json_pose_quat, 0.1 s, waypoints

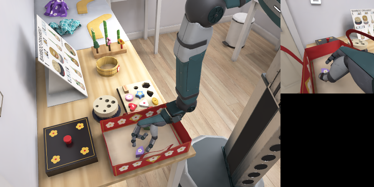R 498 236 56, 24 68 -70, 94 -34 0, 24, tips 15 20 124, 15 74 126, 6 44 74. Base. Camera 479 674 780, 4 -70 -71, -100 -6 0
{"arm": {"position": [0.498, 0.236, 0.056], "rotation": [0.225, -0.753, -0.531, -0.318], "gripper": 0.024, "thumb": [0.015, 0.020, 0.124], "index": [0.015, 0.074, 0.126], "middle": [0.006, 0.044, 0.074]}, "base": [0.000, 0.000, 0.000]}

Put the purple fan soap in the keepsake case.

{"arm": {"position": [0.500, 0.236, 0.035], "rotation": [0.223, -0.753, -0.532, -0.317]}, "base": [0.001, 0.000, -0.001]}
